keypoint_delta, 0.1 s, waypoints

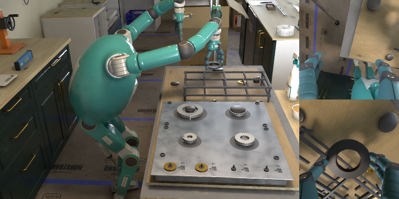R 336 738 1870, 1 100 0, 76 -1 65, 97, tips 0 -59 146, 12 55 147, -12 56 147. L 159 638 2142, 0 100 0, 7 0 -100, 126, tips 0 75 145, 12 -74 147, -12 -74 147. Base. Camera 868, -2 45 89, 100 5 0

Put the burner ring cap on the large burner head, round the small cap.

R441496355508499511489501487t500520501i500484501m500485501 L500500500500499499500501499 B500500499
